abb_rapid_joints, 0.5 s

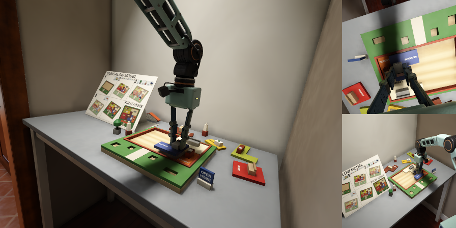R joints 4 45 3 80 -4 55 -15, 613 -26 70, 0 -1 -100, -26 96 -1, 25. Torso joints 338. Base. Camera 255 -361 283, 66 71 -24, 74 -66 10
MoveAbsJ [4.4,44.9,3.4,80.4,-3.7,54.9,-15.1], vmax, fine, tool0;
g_MoveTo 24.9;
Set_torso [337.8];
Set_base [0.0,0.0,0.0];

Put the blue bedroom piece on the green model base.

MoveAbsJ [4.6,45.4,3.6,80.8,-3.4,53.8,-15.3], vmax, fine, tool0;
g_MoveTo 0.0;
